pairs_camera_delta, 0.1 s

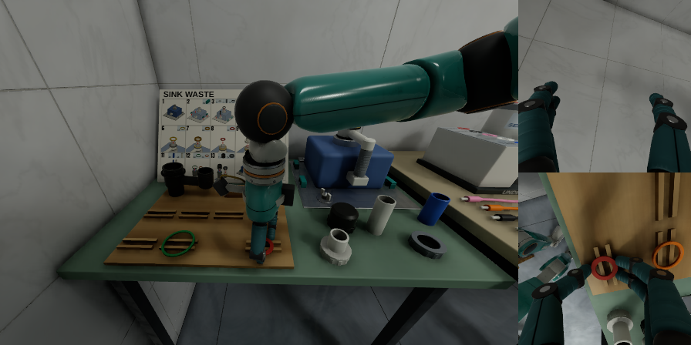R 8 132 325, 1 87 49, 20 -48 85, 33, tips 0 -27 145, 12 23 147, -12 23 147. L -145 -600 -193, -77 -22 60, 20 81 55, 126, tips 0 75 145, 12 -74 147, -12 -74 147. Base. Head -27 29. Camera 282, 0 -88 -48

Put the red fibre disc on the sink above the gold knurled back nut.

R: position x=+3 y=-8 z=-1 rotation rx=+0.2 ry=+0.1 rz=-0.1 grip=-15 thumb thumb_x=+0 thumb_y=+4 thumb_z=-1 index index_x=+0 index_y=-3 index_z=-1 middle middle_x=+0 middle_y=-4 middle_z=-1 | L: position x=+0 y=+0 z=+0 | base forward=+0 left=+0 turn_left=+0.0
